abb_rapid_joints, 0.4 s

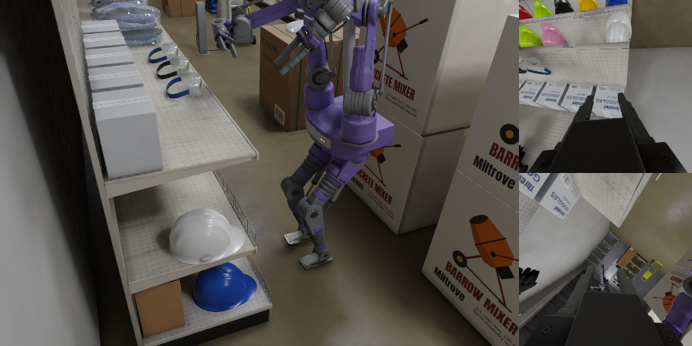R joints 23 4 104 83 104 45, 407 -111 1037, 14 98 -15, -83 3 -56, 43. L joints 43 -15 65 47 68 126, 376 322 1118, 63 -24 -74, 9 97 -24, 46. Torso joints 272. Camera 920 1479 1559, -32 -77 -56, -93 37 2
T_ROB_R: MoveAbsJ [22.9,3.9,104.2,82.5,103.7,45.1], vmax, fine, tool0;
T_ROB_R: g_MoveTo 42.9;
T_ROB_L: MoveAbsJ [43.1,-15.4,65.5,46.8,68.3,125.8], vmax, fine, tool0;
T_ROB_L: g_MoveTo 45.8;
Set_torso [272.1];

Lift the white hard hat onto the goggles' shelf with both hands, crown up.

T_ROB_R: MoveAbsJ [18.5,1.8,114.6,78.7,92.4,30.4], vmax, fine, tool0;
T_ROB_R: g_MoveTo 0.0;
T_ROB_L: MoveAbsJ [42.0,-10.9,77.4,45.8,68.7,123.2], vmax, fine, tool0;
T_ROB_L: g_MoveTo 0.4;
